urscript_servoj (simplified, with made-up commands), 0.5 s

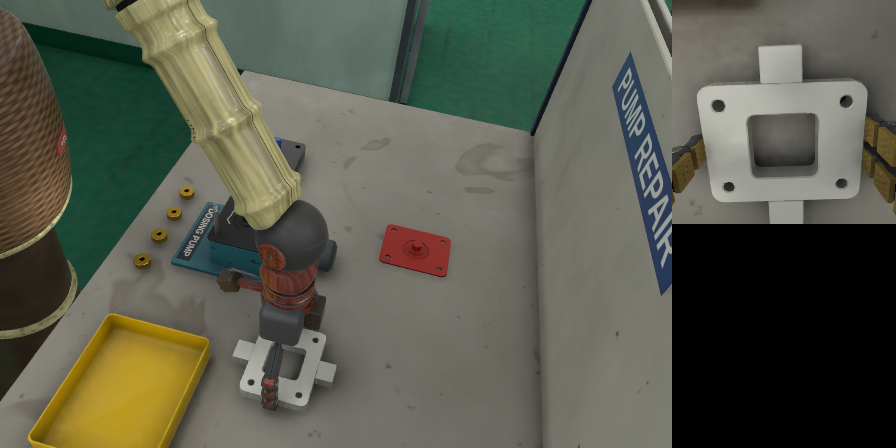R joints 38 54 29 61 0 37 -18, 575 -427 9, 0 0 -100, 35 94 0, 123. Torso joints 365. Camera 525 -852 737, 16 69 -71, 99 -13 10
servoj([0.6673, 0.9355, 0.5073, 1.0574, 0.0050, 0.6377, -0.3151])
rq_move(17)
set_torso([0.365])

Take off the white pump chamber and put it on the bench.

servoj([0.6666, 0.9401, 0.5065, 1.0539, 0.0052, 0.6379, -0.3144])
rq_move(0)
